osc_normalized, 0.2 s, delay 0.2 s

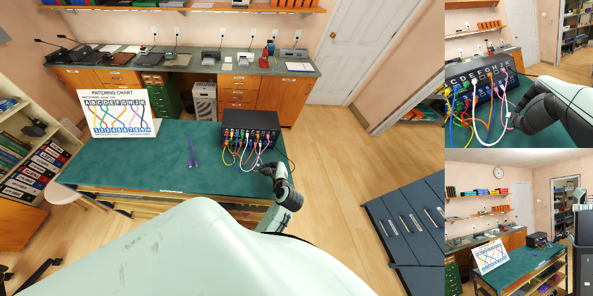R 446 290 945, -13 70 -71, 99 15 -3, 2, tips 20 41 149, 22 70 150, 8 53 78, -14 51 70. Base. Head 59 52. Camera 68 64 1606, 32 53 -79, 86 -51 0

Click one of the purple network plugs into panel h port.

[0.056, 0.002, 0.005, -0.006, -0.008, -0.147, 0.99, 0.000, 0.000, 0.000, 0.000, 0.000, 0.000, 0.000, 0.000, 0.000, 0.000, 0.000, 0.000, 0.000, 0.000, 0.000, 0.000, 0.000]
